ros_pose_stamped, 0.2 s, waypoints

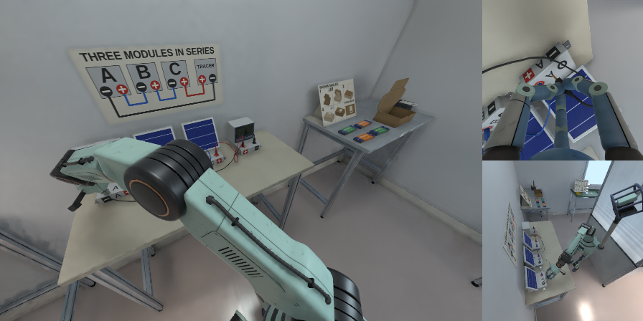R 717 235 975, 65 3 -76, 75 17 64, 1, tips 0 -5 139, 11 2 143, -10 2 143. Base. Camera 38 149 1443, 54 -55 -63, -71 -70 0
pose: {position: {x: 0.7170, y: 0.2353, z: 0.9745}, orientation: {x: 0.601, y: 0.721, z: 0.233, w: 0.255}}
gripper: {position: 0.0014}
thumb: {thumb_x: 0.0000, thumb_y: -0.0049, thumb_z: 0.1394}
index: {index_x: 0.0106, index_y: 0.0018, index_z: 0.1428}
middle: {middle_x: -0.0103, middle_y: 0.0022, middle_z: 0.1427}
base: {forward: 0.0000, left: 0.0000, turn_left: 0.000}

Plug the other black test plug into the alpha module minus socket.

pose: {position: {x: 0.7536, y: 0.2404, z: 0.9633}, orientation: {x: 0.628, y: 0.683, z: 0.276, w: 0.253}}
gripper: {position: 0.0171}
thumb: {thumb_x: 0.0000, thumb_y: 0.0081, thumb_z: 0.1303}
index: {index_x: -0.0183, index_y: -0.0100, index_z: 0.1196}
middle: {middle_x: 0.0178, middle_y: -0.0105, middle_z: 0.1196}
base: {forward: -0.0001, left: -0.0005, turn_left: 0.000}
